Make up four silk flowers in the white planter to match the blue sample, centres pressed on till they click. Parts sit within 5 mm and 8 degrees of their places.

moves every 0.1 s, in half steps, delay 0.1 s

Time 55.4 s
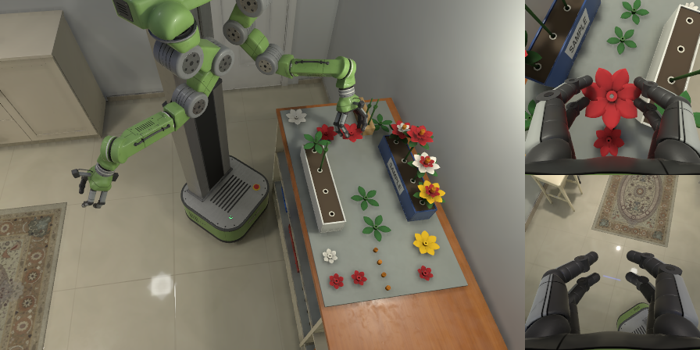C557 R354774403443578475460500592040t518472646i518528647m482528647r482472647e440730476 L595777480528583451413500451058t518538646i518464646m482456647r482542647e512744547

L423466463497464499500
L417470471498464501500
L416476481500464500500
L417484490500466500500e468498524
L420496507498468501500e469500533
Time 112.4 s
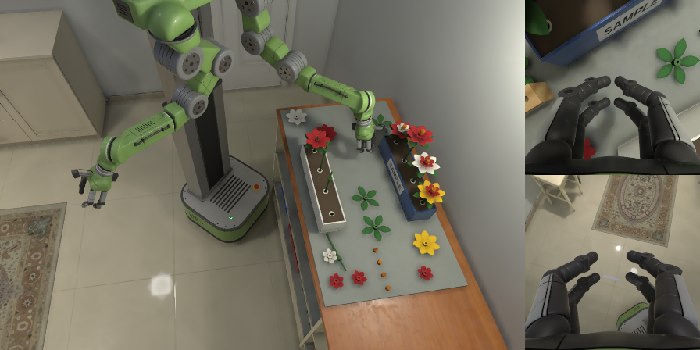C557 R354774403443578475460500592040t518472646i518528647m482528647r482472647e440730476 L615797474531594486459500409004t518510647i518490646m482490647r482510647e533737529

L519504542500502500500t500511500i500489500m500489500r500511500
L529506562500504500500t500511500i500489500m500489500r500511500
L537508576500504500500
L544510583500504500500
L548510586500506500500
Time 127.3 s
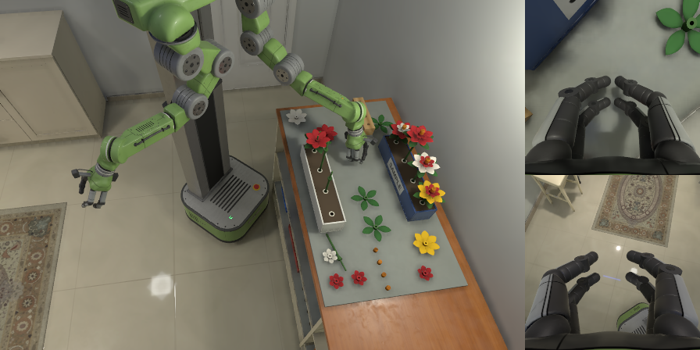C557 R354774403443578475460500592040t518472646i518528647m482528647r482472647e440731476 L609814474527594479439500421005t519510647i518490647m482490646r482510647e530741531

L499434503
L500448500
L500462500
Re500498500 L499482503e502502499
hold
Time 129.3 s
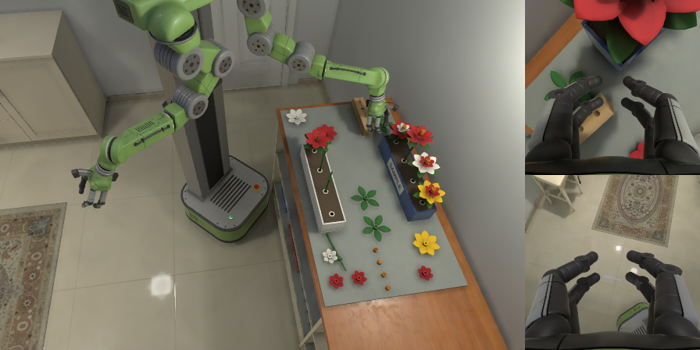C557 R354774403443578475460500592040t518472646i518528647m482528647r482472647e440731476 L635802509527594479440499420028t519522647i518478647m482478646r482522647e543737541

L559522581
L550534570
L540542558
L524542539
L510534520
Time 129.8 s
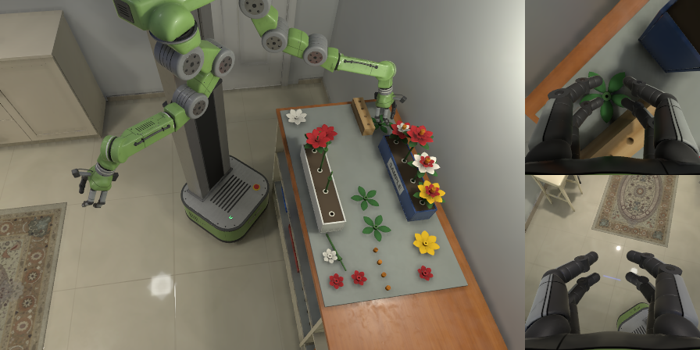C557 R354774403443578475460500592040t518472646i518528647m482528647r482472647e440731476 L649811527527594479440500420028t519522647i518478647m482478646r482522647e557732548

L501520506
L498506501
hold
hold
hold
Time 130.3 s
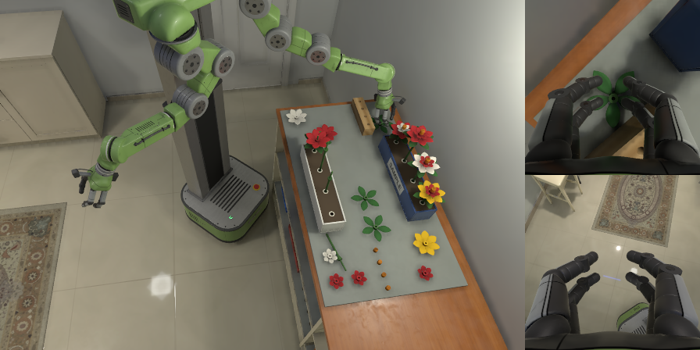C557 R354774403443578475460500592040t518472646i518528647m482528647r482472647e440731476 L650815529528594480440500420028t519522647i518478647m482478646r482522647e560732549

hold
L499510498
L498522497
L496522498
L497512499
hold
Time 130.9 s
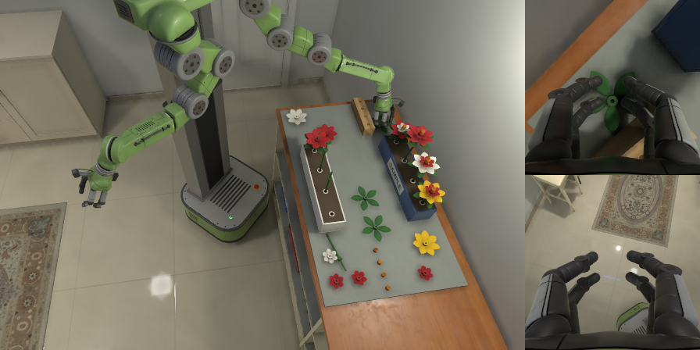C557 R354774403443578475460500592040t518472646i518528647m482528647r482472647e440731476 L650818529528594480440500420028t519522647i518478647m482478646r482522647e561732548

L496502500
hold
hold
hold
Lm500499501r500501500
Lt500494500i500506500m500505501r500495500
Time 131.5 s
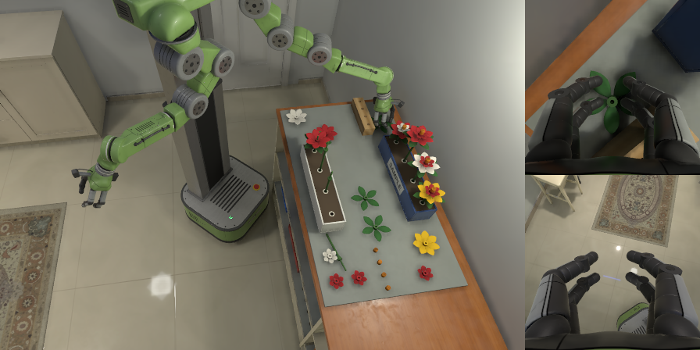C557 R354774403443578475460500592040t518472646i518528647m482528647r482472647e440731476 L650819528528594480440500420028t519522647i518478647m482479646r482521646e561732548

L498504501t500488500i500511500m500510500r500489500
Lt500496499i500505499m500504499r500496499
Lt500496498i500506498m500506498r500494498
Lt500498498i500504498r500495498
Lt500496499i500504499m500505499r500494499
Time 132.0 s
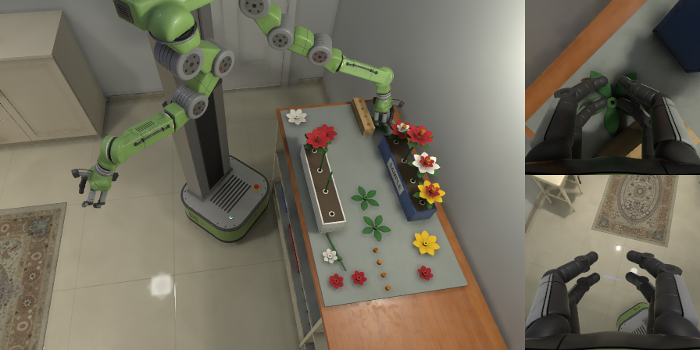C557 R354774403443578475460500592040t518472646i518528647m482528647r482472647e440731476 L650819528528594480440500420013t519514646i518486646m482485646r482515646e561732548

hold
Lm500505499
L497494502i500501500
L497478502
L502456503
L508438505
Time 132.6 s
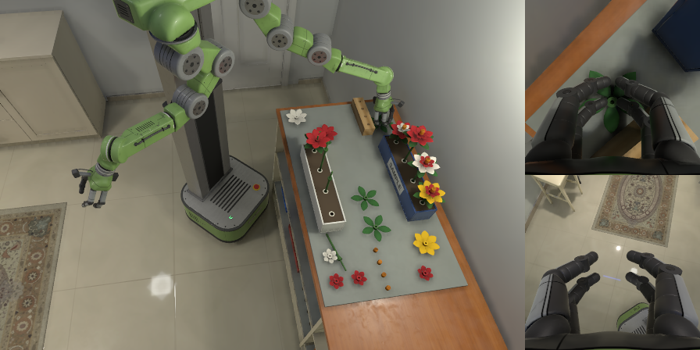C557 R354774403443578475460500592040t518472646i518528647m482528647r482472647e440731476 L650818529528594480440500420005t519511645i518490645m482486646r482514646e560732548

L504434495
L487446475t500501502i500498502m500498502r500501502
L468466456t500501501i500499501m500499501r500501501
L455486446t500499500i500502500m500502500r500498500
Re500498500 L450500441t499500500i500499500m500499500r500499500e459528478
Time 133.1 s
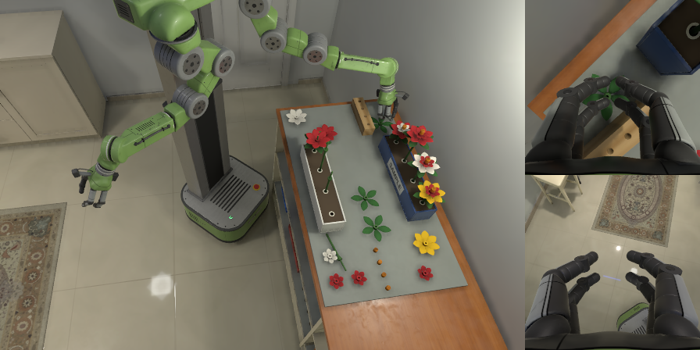C557 R354774403443578475460500592040t518472646i518528647m482528647r482472647e440731476 L648804524528594480440501420007t519511646i518489646m482488646r482511646e555731547

L449508440t500497499i500504499m500504499r500496499
L449512440t500500501i500500501m500500501r500501501
L447512441t500499499i500503499m500503499r500497499
L448510443t500501501i500499501m500499501r500502501
L450510441
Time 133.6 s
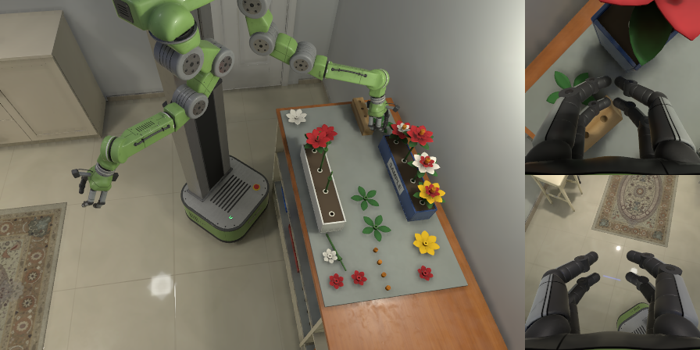C557 R354774403443578475460500592040t518472646i518528647m482528647r482472647e440731476 L635806508528594480440501420003t518510646i518491646m482490646r482509646e544738542

L451512439
L451512439
L453512439
L453512439
L453514439
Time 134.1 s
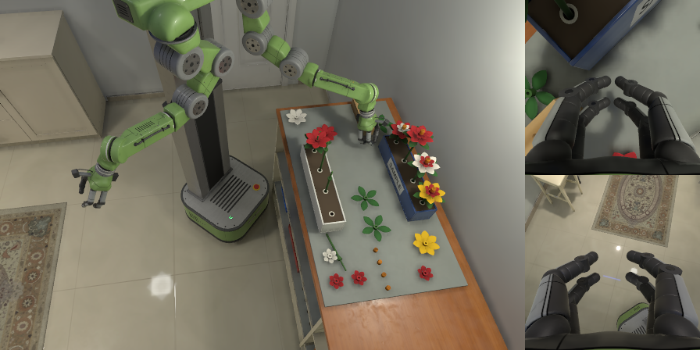C557 R354774403443578475460500592040t518472646i518528647m482528647r482472647e440731476 L622809492528594480440501420005t518511647i518490647m482490647r482510647e535740537

L455512438
L457518442
L461526449
L474530465
L488530484
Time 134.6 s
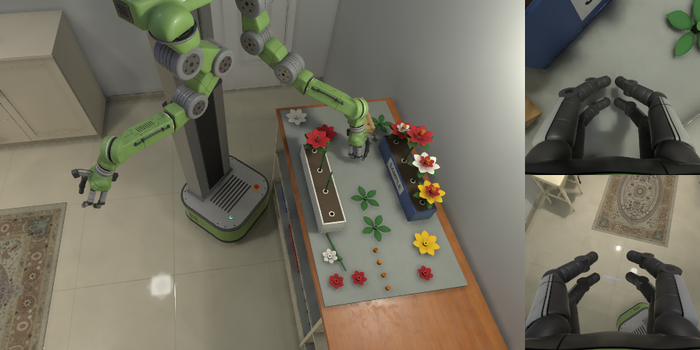C557 R354774403443578475460500592040t518472646i518528647m482528647r482472647e440731476 L611814476528594480440501420005t518511647i518490647m482490647r482510647e531742532

L496524498
hold
hold
hold
hold
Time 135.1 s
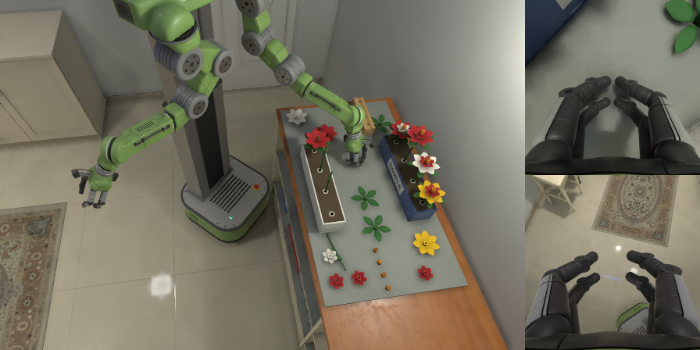C557 R354774403443578475460500592040t518472646i518528647m482528647r482472647e440731476 L609819474528594480440500420005t518511647i518490647m482490647r482510647e531743530

L498480501
L498462501
L498444501
L498432501
L501430502
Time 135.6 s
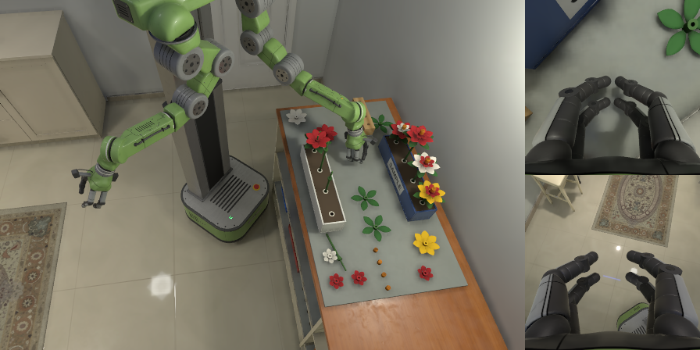C557 R354774403443578475460500592040t518472646i518528647m482528647r482472647e440731476 L609812474528594480440500420005t518511647i518490647m482490647r482510647e530741531

L501436502
L501448502
L498464501
L498482501
hold
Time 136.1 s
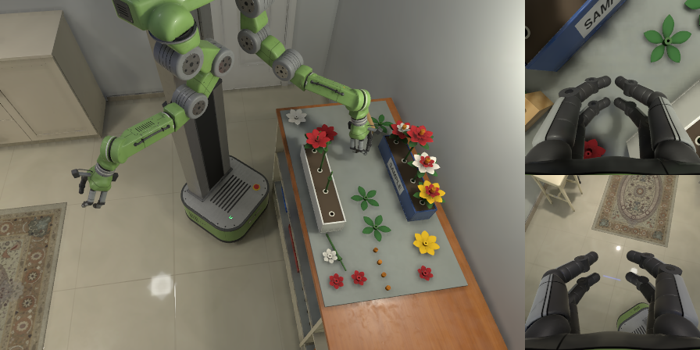C557 R354774403443578475460500592040t518472646i518528647m482528647r482472647e440731476 L609797474528594480440500420005t518511647i518490647m482490647r482510647e529737532

hold
hold
L511502522t500505500i500494500m500495500r500506500
L525504541500502500500t500511500i500489500m500489500r500511500
L539508560i500489500m500489500r500511500
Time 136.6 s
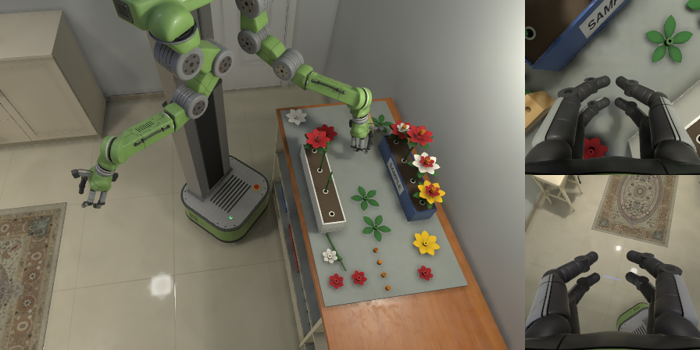C557 R354774403443578475460500592040t518472646i518528647m482528647r482472647e440731476 L611797476528594480440501420010t518513647i518487647m482487647r482513647e530737532

L550510575500502500500r500507500
Re500498500 L556512583500502500500t500502500e529508524
L559510586500502500500
L559510586500502500500
L561510585
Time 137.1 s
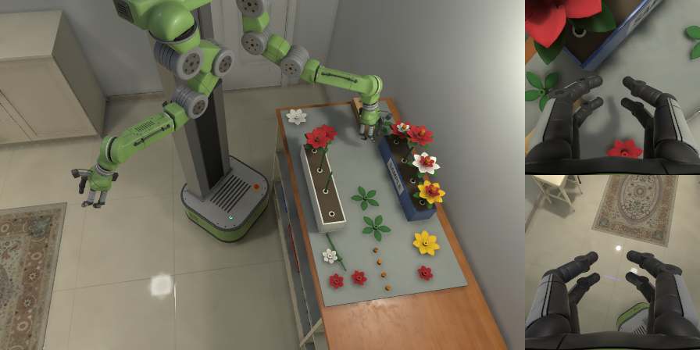C557 R354774403443578475460500592040t518472646i518528647m482528647r482472647e440730476 L624800494527594479438500421027t518522647i518478647m482478647r482522647e536738538

L560510583
L562510582
L561514580501500497500
L558520579
L548532571
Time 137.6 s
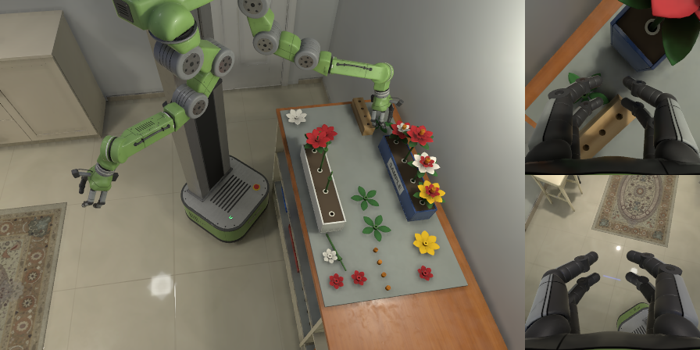C557 R354774403443578475460500592040t518472646i518528647m482528647r482472647e440730476 L642804518527594479438500422028t518522647i518478647m482478647r482522647e549735544

L538542559
L524544539
L513536520
L502520508
hold
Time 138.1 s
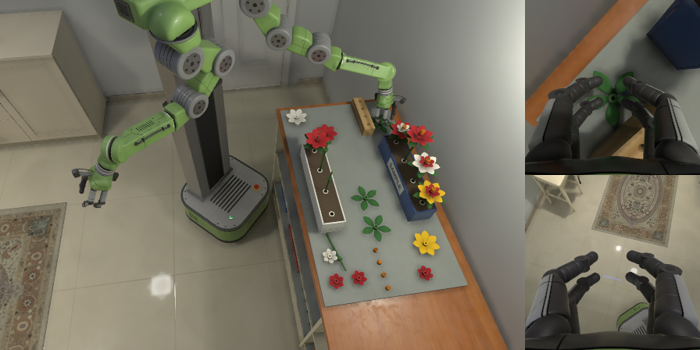C557 R354774403443578475460500592040t518472646i518528647m482528647r482472647e440730476 L650814529527594479438500422028t518522647i518478647m482478647r482522647e560731549

hold
hold
hold
hold
L498512497
L498522497
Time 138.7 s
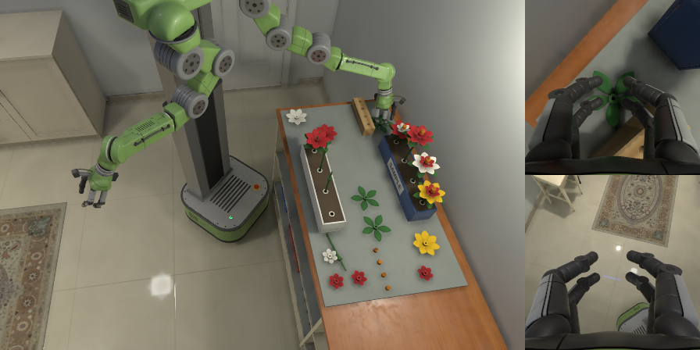C557 R354774403443578475460500592040t518472646i518528647m482528647r482472647e440730476 L650815529527594479438500422028t518522647i518478647m482478647r482522647e560731549

L496520498
L497510499
L498504501
hold
hold
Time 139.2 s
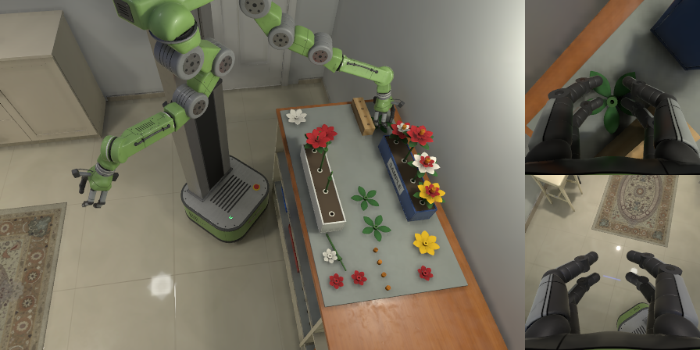C557 R354774403443578475460500592040t518472646i518528647m482528647r482472647e440730476 L650819529527594479438500422028t518522647i518478647m482478646r482522647e562731549

hold
L497496499t500498500i500503500m500502500r500498500
L497492499t500496499i500505499m500504499r500495499
L500492500t500496499i500506499m500505499r500495499
L502494499t500496499i500505499m500505499r500495499
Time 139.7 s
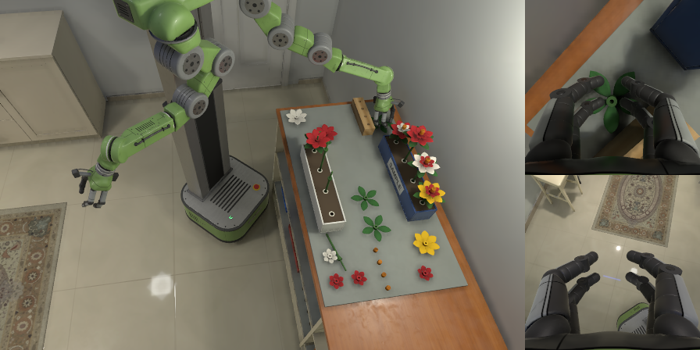C557 R354774403443578475460500592040t518472646i518528647m482528647r482472647e440731476 L650818528527594479438500422022t518519646i518481646m482481646r482519646e561731549

L502498499t500501501i500499501m500499501r500501501
L499502498t500502501i500497501
L497506499
L498504501
Lr500501500
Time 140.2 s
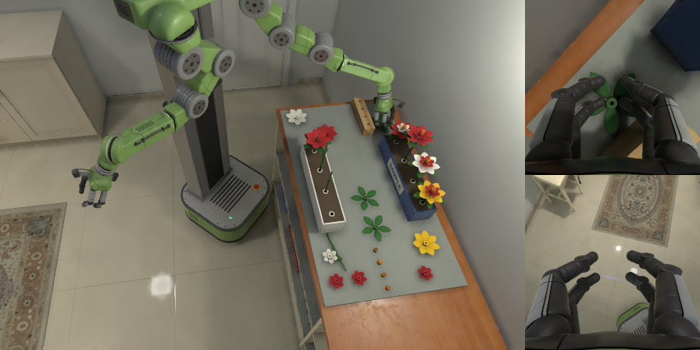C557 R354774403443578475460500592040t518472646i518528647m482528647r482472647e440730476 L651819528527594479438500422022t518519647i518481647m482481646r482518647e562731548

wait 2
Lt500494500i500505500m500504500r500495500
hold
Lt500494500i500506500m500504500r500495500
Lt500496500i500506500m500504500r500498500
Lt500497498i500504498m500504498r500495498
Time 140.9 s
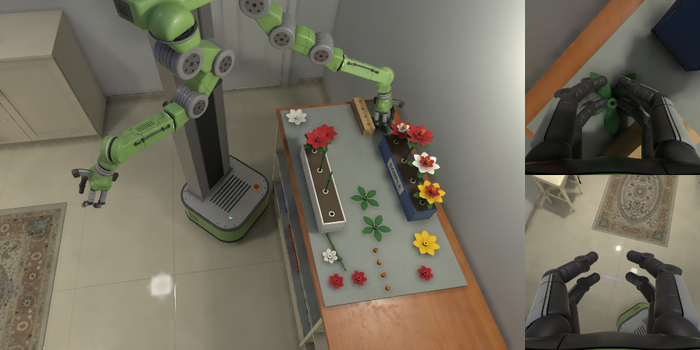C557 R354774403443578475460500592040t518472646i518528647m482528647r482472647e440730476 L651819528527594479438501422012t518513647i518485647m482484646r482515647e562731548

Li500503498m500504498
Lt500499499
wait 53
L498496501
L498494501
L497492499
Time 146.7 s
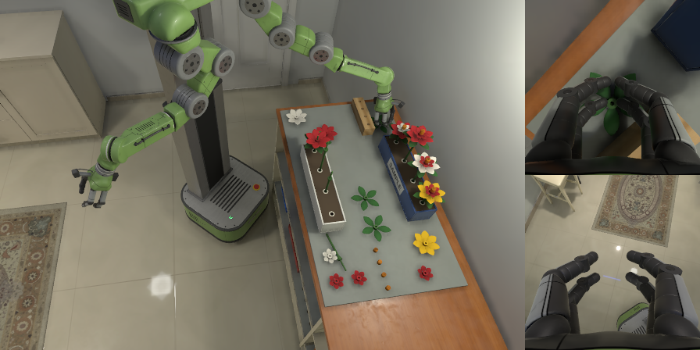C557 R354774403443578475460500592040t518472646i518528647m482528647r482472647e440730476 L651819528527594479438500422004t518510645i518490645m482485646r482514646e562731548

L497490499
L497488499
L498488501
L498490501
hold
